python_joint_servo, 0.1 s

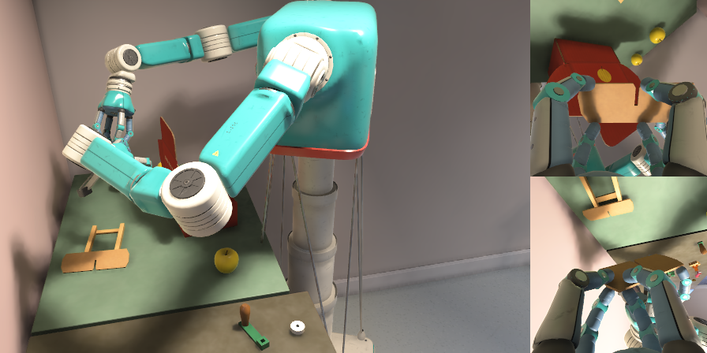R joints 82 -2 -61 48 90 -62 -83, 480 202 285, -3 59 -80, -76 51 41, 19, tips 0 -17 123, 16 0 123, 0 16 123, -16 0 123. L joints 22 59 -24 103 108 -66 -141, 422 244 243, 8 -79 -60, 96 22 -16, 70, tips 0 41 123, 43 0 123, 0 -43 123, -42 0 123. Torso joints 564. Base. Camera -93 1146 733, 18 -87 -46, -98 -20 0
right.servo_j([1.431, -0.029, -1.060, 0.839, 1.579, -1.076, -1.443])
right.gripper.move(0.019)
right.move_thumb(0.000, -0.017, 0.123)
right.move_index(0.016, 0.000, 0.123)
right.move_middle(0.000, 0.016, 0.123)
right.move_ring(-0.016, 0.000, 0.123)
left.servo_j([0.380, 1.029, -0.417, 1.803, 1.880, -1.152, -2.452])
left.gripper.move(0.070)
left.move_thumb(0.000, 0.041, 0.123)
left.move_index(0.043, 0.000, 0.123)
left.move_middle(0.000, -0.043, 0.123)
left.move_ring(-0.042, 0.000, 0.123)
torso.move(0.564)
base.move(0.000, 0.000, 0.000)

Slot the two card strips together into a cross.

right.servo_j([1.430, -0.045, -1.059, 0.814, 1.578, -1.069, -1.457])
right.move_thumb(0.000, -0.016, 0.123)
right.move_index(0.017, 0.000, 0.123)
right.move_ring(-0.017, 0.000, 0.123)
left.gripper.move(0.055)
left.move_thumb(0.000, 0.038, 0.122)
left.move_index(0.036, 0.000, 0.122)
left.move_middle(0.000, -0.036, 0.122)
left.move_ring(-0.035, 0.000, 0.122)
base.move(0.000, 0.000, 0.001)
